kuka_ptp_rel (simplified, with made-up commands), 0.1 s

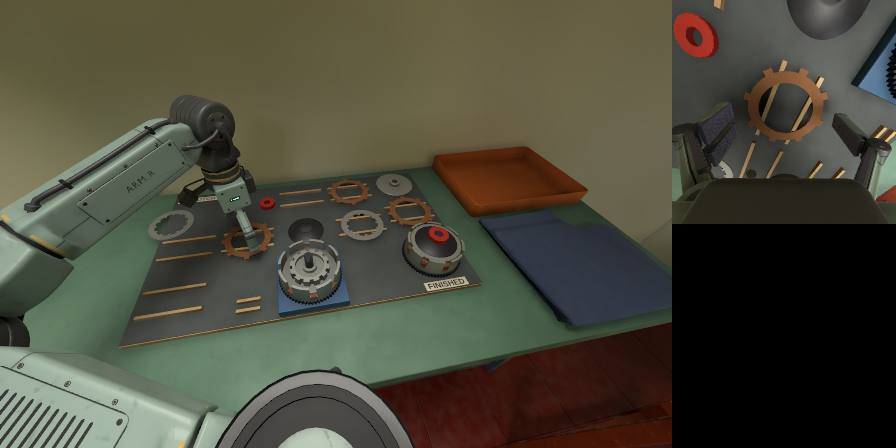R joints -72 101 75 111 -106 -100 26, 654 115 899, 0 0 -100, -93 -38 0, 116. Torso joints 583. Base. Camera 236 -15 1314, 69 -13 -71, -18 -98 0

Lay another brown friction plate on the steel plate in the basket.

; hold
